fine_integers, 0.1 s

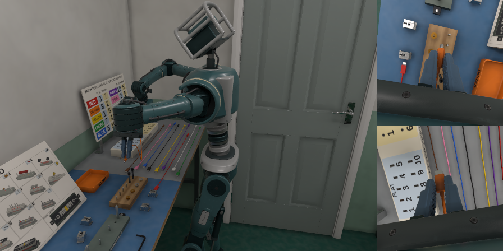R 414 -163 204, 0 -37 -93, -100 -1 0, 15. L 327 297 206, 0 37 -93, 100 0 0, 10. Base. Camera -131 1212 711, 20 -91 -36, -98 -21 0
41352,-16263,20437,20214,-20054,3915,1470,32742,29727,20620,-20156,-20122,-3932,1049,0,0,0

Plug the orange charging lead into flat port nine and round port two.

41287,-16180,20493,20211,-20057,3938,0,32674,29813,20621,-20164,-20136,-3927,0,275,-3064,-12
